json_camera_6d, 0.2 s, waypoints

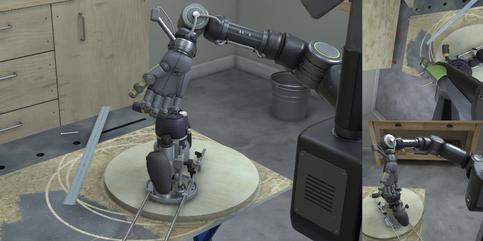R -53 -42 1292, -11 65 -75, -42 66 63, 0, tips 62 87 74, 25 81 94, 5 85 99, -15 80 95, -35 70 83. Camera 1612, 1 -91 -42
{"arm": {"position": [-0.053, -0.042, 1.292], "rotation": [-0.903, -0.383, -0.195, -0.416, 0.659, 0.626], "gripper": 0.000, "thumb": [0.062, 0.087, 0.074], "index": [0.025, 0.081, 0.094], "middle": [0.005, 0.085, 0.099], "ring": [-0.015, 0.080, 0.095], "little": [-0.035, 0.070, 0.083]}}

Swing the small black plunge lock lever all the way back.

{"arm": {"position": [-0.101, -0.013, 1.293], "rotation": [-0.864, -0.368, -0.343, -0.502, 0.585, 0.637], "gripper": 0.000, "thumb": [0.062, 0.087, 0.074], "index": [0.026, 0.082, 0.094], "middle": [0.005, 0.084, 0.100], "ring": [-0.015, 0.080, 0.094], "little": [-0.035, 0.071, 0.083]}}
